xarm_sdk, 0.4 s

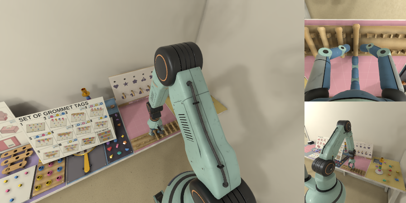R 394 -8 830, -6 0 -100, 49 87 -3, 29, tips 0 -23 146, 19 11 146, -19 11 146. Base. Head -25 47. Camera 42 176 1562, 62 -29 -73, -42 -91 0
arm.set_servo_cartesian([394.1, -8.0, 830.4, -178.4, -3.0, 150.8])
arm.set_gripper_position(170)
arm.move_thumb(0.0, -22.8, 146.3)
arm.move_index(19.1, 10.6, 146.1)
arm.move_middle(-19.3, 10.7, 146.4)
base.move(0.0, 0.0, 0.0)
head.move(-25.0, 47.0)

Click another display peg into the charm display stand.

arm.set_servo_cartesian([380.9, -9.7, 848.0, -179.7, 0.4, 142.3])
arm.set_gripper_position(175)
arm.move_thumb(0.0, -23.1, 146.3)
arm.move_index(19.6, 10.9, 146.0)
arm.move_middle(-19.5, 10.9, 146.5)
